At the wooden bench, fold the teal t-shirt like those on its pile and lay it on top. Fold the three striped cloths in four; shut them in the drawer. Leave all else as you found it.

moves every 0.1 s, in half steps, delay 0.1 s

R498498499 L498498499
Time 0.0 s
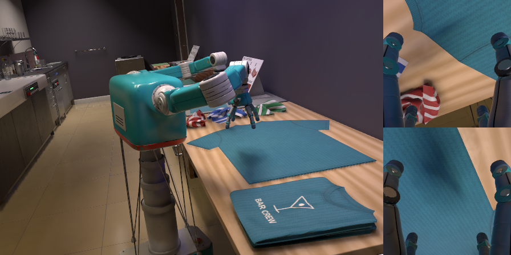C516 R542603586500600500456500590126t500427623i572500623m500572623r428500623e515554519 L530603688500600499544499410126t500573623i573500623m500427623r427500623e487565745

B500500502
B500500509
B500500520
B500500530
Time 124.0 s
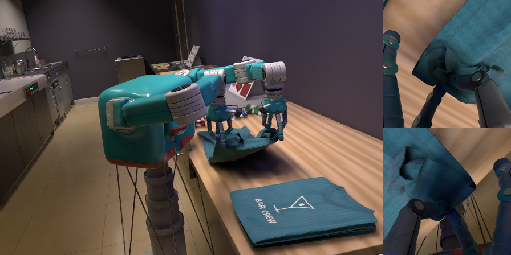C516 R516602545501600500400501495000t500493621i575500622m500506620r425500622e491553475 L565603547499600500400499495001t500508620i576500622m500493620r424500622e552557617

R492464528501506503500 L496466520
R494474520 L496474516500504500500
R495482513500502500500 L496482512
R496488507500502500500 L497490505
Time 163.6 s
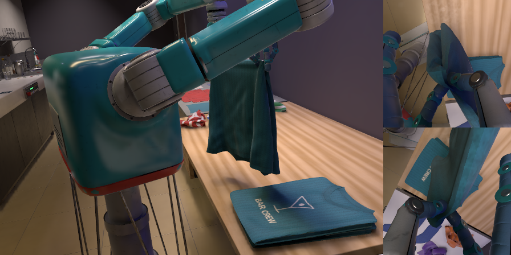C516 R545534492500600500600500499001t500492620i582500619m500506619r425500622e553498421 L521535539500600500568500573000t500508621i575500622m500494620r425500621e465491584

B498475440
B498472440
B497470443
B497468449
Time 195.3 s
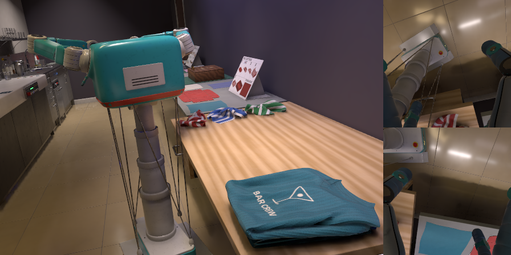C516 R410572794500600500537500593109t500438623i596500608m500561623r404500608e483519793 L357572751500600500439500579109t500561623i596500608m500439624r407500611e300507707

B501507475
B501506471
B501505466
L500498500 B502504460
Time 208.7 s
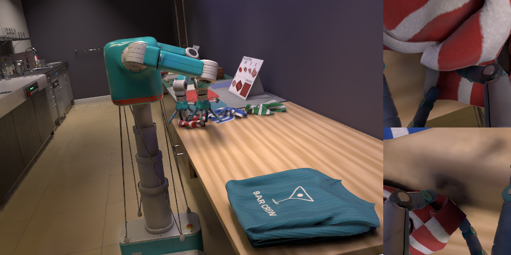C516 R506634712500600500462500408039t500474623i595500610m500527623r408500612e512556643 L475640741500600500545500410034t500524623i596500608m500477623r404500608e492553803

R498496499 Lt500499500m500502500
Lt500495498i497500503m500507497r504500503
Rt500501500m500498500 Lt500492497i495500504m500511496r505500504
Rt500504499i501500499m500494498r497500497 Lt500488495i495500504m500516493r505500504
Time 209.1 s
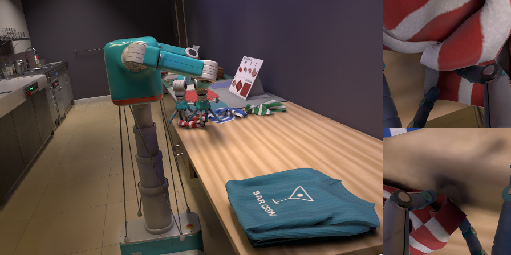C516 R505634711500600500462500408039t500474623i595500610m500527623r408500612e512556643 L475640741500600499545499411031t500522622i596500609m500479622r404500609e492553803

Rt500501500i502500498m500498500r496500496 Li495500504m500513494r505500504
Rr497500497 Lt500495499i495500504m500506498r505500504
Rt500501500i502500498m500499500r496500496 Lt500508505i505500496m500488507r495500496
Rt500505499i501500499m500493498r497500497 Lt500510505
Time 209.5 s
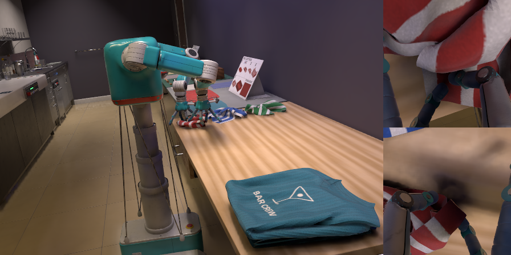C516 R505634711500600500462500408034t500476623i594500610m500524623r408500612e512556643 L475641741500600500545500411005t500511618i590500613m500493616r411500614e491553803

Rt500501500i502500498m500498500r496500496 Lt500507504m500490506
Rt500506498i501500499m500490497r497500497 Lt500505503m500494503
Rt500501500i503500497m500499500r496500496 Lt500503502m500496502
Rt500506498i501500499m500492497r497500497 Lt500504502m500495502r499500499
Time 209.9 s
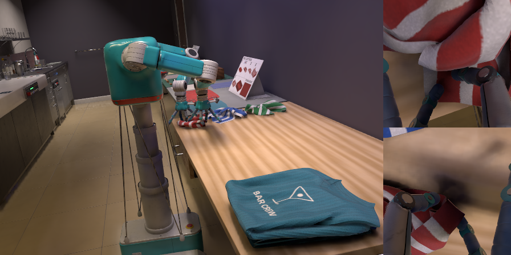C516 R505634711500600500462500408027t500479622i593500611m500519622r408500612e512556643 L475640741500600500545500410018t500516622i596500609m500485622r405500609e492553803

Rt500501501i503500497m500501502r495500496 Lt500502502m500497502
Rt500502499i502500498m500496499r496500497 Lt500498500m500503499r501500500
Rt500498502i504500497m500503502r496500496 Lt500494498i497500502m500510496r505500504
Rt500502499i503500497m500496498r498500498 Lt500491496i495500504m500514493r505500504
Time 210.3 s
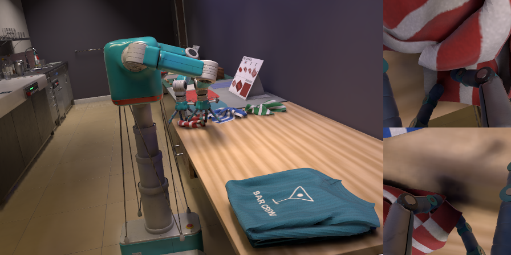C516 R505634711500600500462500408019t500483622i592500612m500515622r406500610e512556643 L475640741500600499545499410016t500515622i596500609m500486621r405500609e492553803

Rt500499502i504500497m500503502r498500498 Lt500493497i495500504m500510495r505500504
Rt500500501 Lt500506503i503500498m500491504r496500497
Rt500499501m500502501 Lt500507504m500489506r495500496
Rt500505498i499500501m500494498r501500501
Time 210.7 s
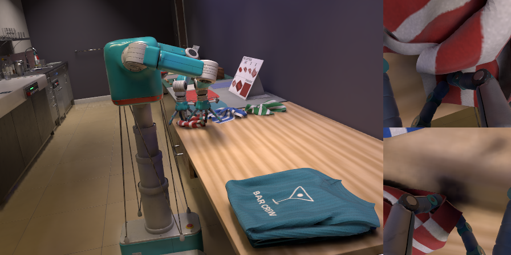C516 R505634711500600500462500408021t500482623i596500609m500517623r404500608e512556643 L475641741500600500545500410005t500510620i594500611m500491619r407500611e491553803

Rt500502499i500500499m500498499r500500501 Lt500503502m500498502
Rt500507497i498500502m500491496r502500502 Lt500497499i499500501m500506498r502500502
Rt500511495i495500504m500485492r505500504 Lt500493497i496500503m500512494r505500504
Rt500513493m500482489r507500505 Li495500505
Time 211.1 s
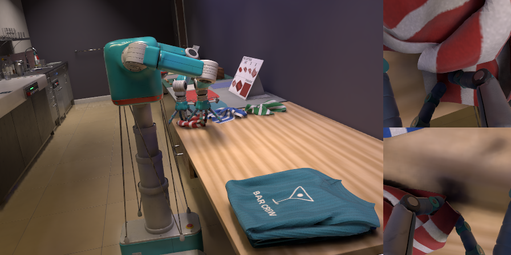C516 R505634711500600500462500408010t500487621i595500609m500511620r405500610e512556643 L475640741500600500545500410006t500510621i596500609m500491621r405500609e492553803

Rt500513492i495500504m500481487r506500505 Lt500493497i495500504m500511494r505500504
Ri495500504m500485490r504500503 Li495500504m500506497r505500504
Rt500515490i495500504m500480485 Lt500505504i503500497m500492506r495500496
Ri494500504m500479484r502500501 Lt500503502i505500496m500496503
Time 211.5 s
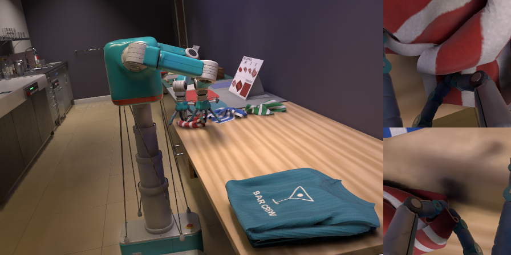C516 R505634711500600500462500408000t500492619i590500614m500505617r413500616e512556643 L475641741500600500545500411000t500506620i591500613m500497618r410500614e491553803

Rt500520486i494500504m500475479 Lt500504503i506500495m500494504
Rt500521484m500474477r502500501 Lt500500501i503500498m500501500r498500498
Ri496500503r504500502 Lt500496498i498500501m500507496r502500502
Rt500520485m500474478 Lt500492496i495500504m500512493r505500504
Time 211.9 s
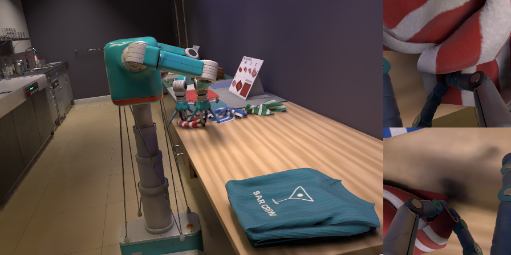C516 R505634711500600500462500408000t500492620i583500618m500505618r416500618e512556643 L475640741500600500545500410000t500507621i595500609m500494621r405500609e491553803

Rt500521484i499500501m500473476r504500502 Lt500489493i495500504m500516489r505500504
Rt500521483i502500498r504500502 Lt500489493i495500504m500516489r505500504
Rt500522483m500472475r504500502 Lt500484489i495500504m500523482r505500504
Rr504500502 Lt500504503i503500497m500495504r497500498
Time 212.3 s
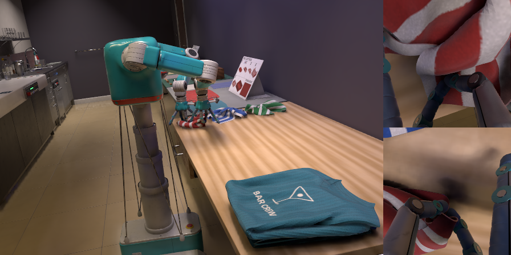C516 R505634711500600500462500408000t500492620i582500619m500505618r421500620e512556643 L475641741500600500545500411000t500505620i590500614m500497619r410500614e491553803

Lt500501503i507500494m500498504r493500494
Rm500472474r503500501 Lt500500502m500499503
Lt500498502m500502502
Lt500497501m500504503
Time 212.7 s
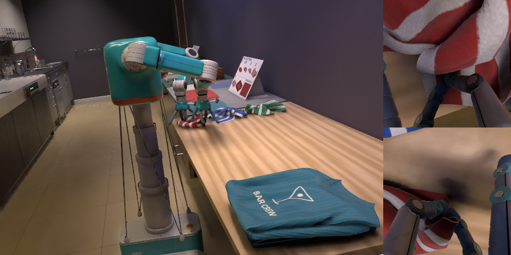C516 R505634711500600500462500408000t500492620i580500620m500505618r424500622e512556643 L475640741500600500545500410000t500505622i594500610m500495622r407500611e492553803

Lt500496501m500505503
Lt500494500m500506501
Lt500486491i498500502m500519490r499500499
Lt500474480i496500504m500536472r501500501
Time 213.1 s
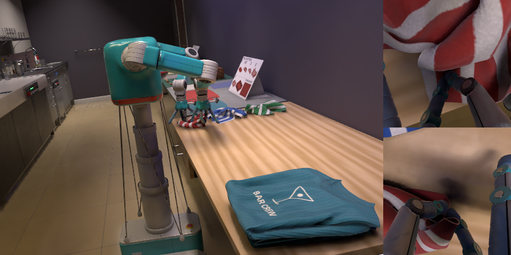C516 R505634711500600500462500408000t500492620i580500620m500505618r425500622e512556643 L475639741500600500545500410000t500506626i596500609m500498626r406500610e492552803

Lt500466469i495500504m500547453r504500503
Lt500466471i495500504m500546454r506500505
R500498500 Li495500504r506500505
Li495500504r505500504
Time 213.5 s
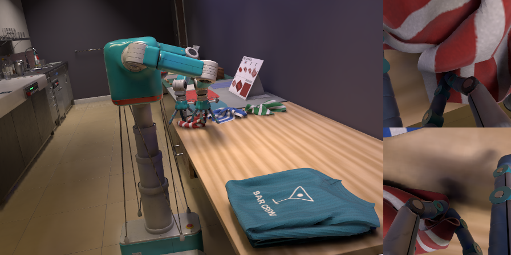C516 R505634711500600500462500408000t500493620i580500620m500505618r425500622e512556643 L475639741500600500545500410000t500505625i591500613m500499626r409500613e492552803

Li494500504
Li494500504
Lr502500501
L500498500i495500503
hold
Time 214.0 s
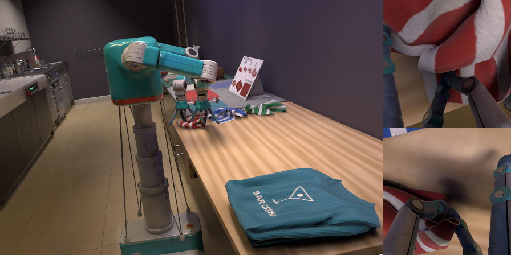C516 R505634711500600500462500408000t500493620i580500620m500505618r425500622e512556643 L475639741500600500545500410000t500505625i584500618m500499626r415500617e492552803

Lr503500502
Li498500501r504500502
Li498500501
Li498500501r502500501
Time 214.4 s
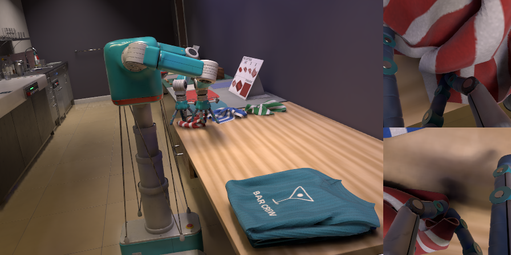C516 R505634711500600500462500408000t500493620i580500620m500505618r425500622e512556643 L475639741500600500545500410000t500505625i581500620m500499626r417500618e492552803

Li498500501r503500501
Li498500501
Li498500501r503500501
Lr503500501
Li498500501
hold
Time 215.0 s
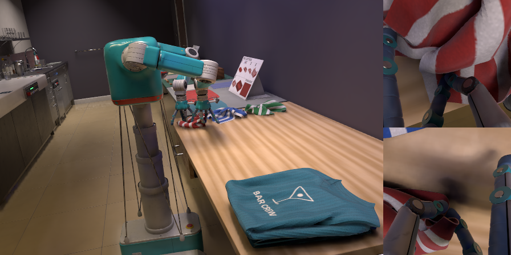C516 R505634711500600500462500408000t500493620i580500620m500505618r425500622e512556643 L475639741500600500545500411000t500505625i579500620m500499626r423500621e492552803

hold
hold
hold
hold
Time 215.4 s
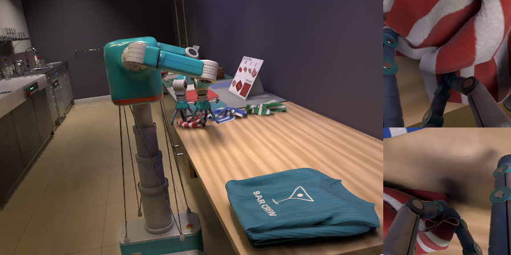C516 R505634711500600500462500408000t500493620i580500620m500505618r425500622e512556643 L475639741500600500545500411000t500505625i579500621m500499626r424500622e492552803

hold
hold
hold
hold
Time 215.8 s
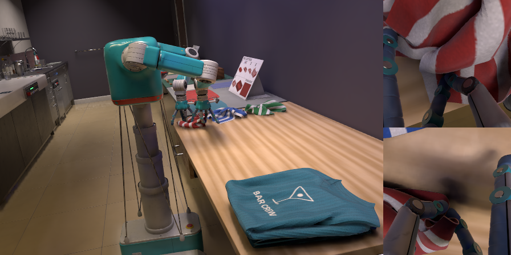C516 R505634711500600500462500408000t500493620i580500620m500505618r425500622e512556643 L475639741500600500545500411000t500505625i578500621m500499626r424500622e492552803

hold
hold
hold
hold
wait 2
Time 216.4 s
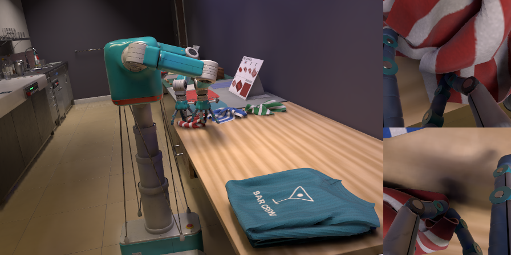C516 R505634711500600500462500408000t500493620i580500620m500505618r425500622e512556643 L475639741500600500545500411000t500505625i578500621m500499626r424500622e492552803

hold
hold
hold
hold
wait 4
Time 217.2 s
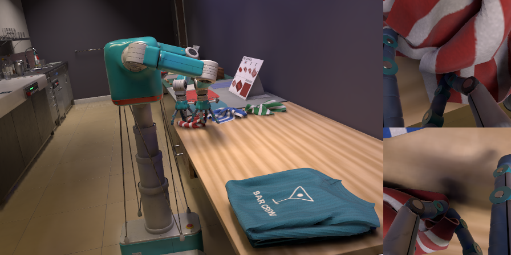C516 R505634711500600500462500408000t500493620i580500620m500505618r425500622e512556643 L475639741500600500545500411000t500505625i578500621m500499626r424500622e492552803

hold
hold
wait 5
L497484501500498500500t500468473i499500500m500545455
R498494499 L499468502500496500500t500475481i504500497m500535470r494500497
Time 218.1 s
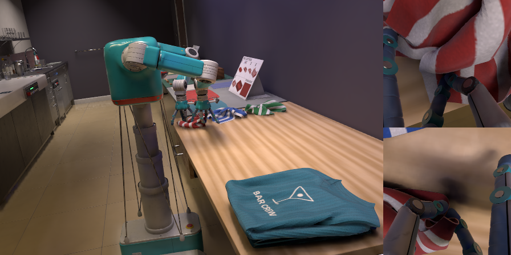C516 R505634711500600500462500408000t500493620i581500620m500505618r425500622e512556643 L475639741500600500545500411000t500505625i578500621m500499626r424500622e492552803

R498488499 L504452502500496500500t500495493i511500493m500513488r488500494
R499484497 L507442504500494500500t500500498i515500491m500497497r485500491
R499478497500502500500 L510436507500488500500t500508499i514500490m500486499r489500493
R500472496500504500500 L512436511496484500500t500502500i509500493m500494499r489500492e494446528
